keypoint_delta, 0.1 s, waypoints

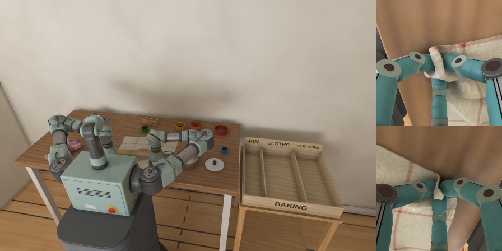R -201 1016 1058, 0 100 0, -51 0 -86, 6, tips 0 -12 144, 8 5 143, -10 6 143. L -489 1017 1104, 0 100 0, -29 0 96, 6, tips 0 12 144, 9 -5 143, -10 -5 143. Base. Camera 1880, -1 55 83, 100 2 0

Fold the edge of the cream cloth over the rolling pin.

R499500503496500494502500505t500503499i496498499m503498499 L502500502501500494498500506t500497500i497502499m503501499 B500500500
